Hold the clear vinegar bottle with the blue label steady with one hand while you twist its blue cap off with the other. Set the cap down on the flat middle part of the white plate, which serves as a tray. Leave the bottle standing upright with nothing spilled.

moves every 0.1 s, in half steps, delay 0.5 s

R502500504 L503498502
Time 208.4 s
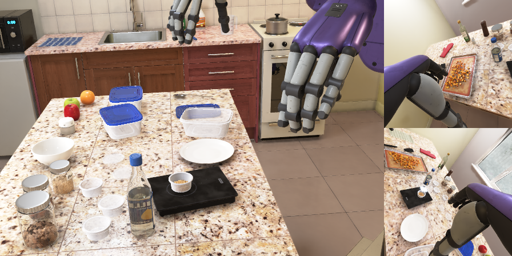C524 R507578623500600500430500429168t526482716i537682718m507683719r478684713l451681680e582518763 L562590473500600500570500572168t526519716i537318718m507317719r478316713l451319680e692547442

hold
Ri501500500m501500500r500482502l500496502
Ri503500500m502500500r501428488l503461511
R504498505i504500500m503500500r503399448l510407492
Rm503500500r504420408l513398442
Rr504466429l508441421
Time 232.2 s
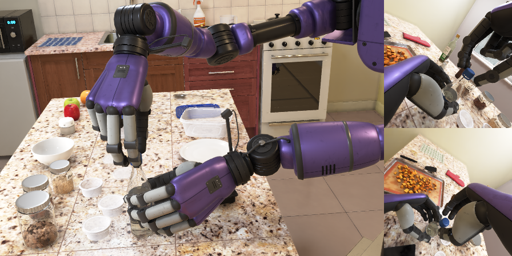C524 R458625491501600500470501405043t526547717i541616719m511617719r483570606l462570598e521588624 L459655491415538537540500592058t526460718i537376719m508376719r479381712l452377691e656611494

R505498496504564500500
R505500496507566500500
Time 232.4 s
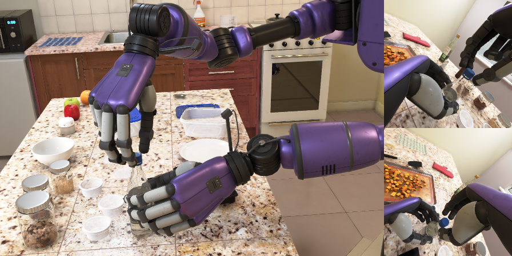C524 R458624492501600499446500416044t526546717i541616719m511617719r483570612l462570600e521592627 L459655491415538537540500592058t526460718i537376719m508376719r479381713l452377691e656611494

R504498498507566500500t500503500i500498500m500498500l500499501
R505496499507562500500t500502500i500499500m500499500r500500499l500499500e549456392
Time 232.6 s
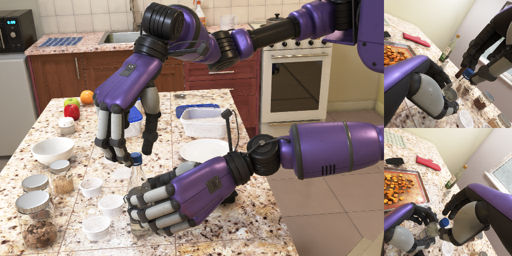C524 R458625491501600498427499432044t526546717i541617719m511617719r483570614l462570602e521594627 L459655491415537537540500592058t526460718i537376719m508376719r479381713l452377691e656611494

R507498500506558501500t501510498i499495499m500495499r500501495l500500496
R504496500506546501500t500505500i500494500m500494500r499500500l501500500
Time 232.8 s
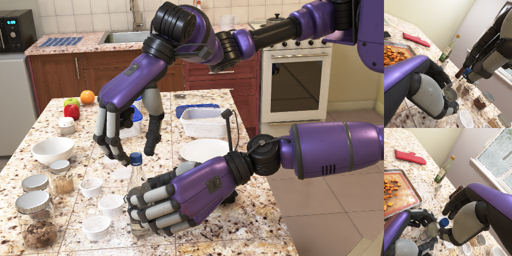C524 R458625491501600497412499453044t526546717i541617719m511617719r483570615l463569603e522594623 L459655491415538537540500592058t526460718i537376719m508376719r479381713l452377691e656611494

R504500500504530500500t499508501i500490500m500489500r500500502
R503500502503514502500t499506502i501492501m501497501
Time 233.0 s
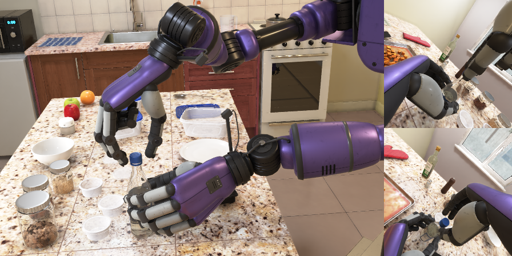C524 R458625491501600497403500477044t526546717i541617719m511617719r483570616l463569604e525593616 L459655491415538537540500592058t526460718i537376719m508376719r479381713l452377691e656611494

Rt500502500i500496500m500496500r500500501
R503500502t501505498m500497499r500500499l500500499 Lt498470492r500503499
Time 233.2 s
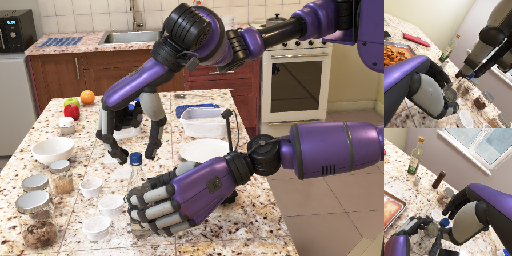C524 R458625491501600497400501501041t527548717i541615719m511615719r483570615l462568604e528590608 L459655490415537537540500592058t526460718i537376719m508376719r479381713l452377691e656611494

Rt501515495i498493497m499491496r500500495l500501496
R502500501501498498500t501518494m500491496l501501495
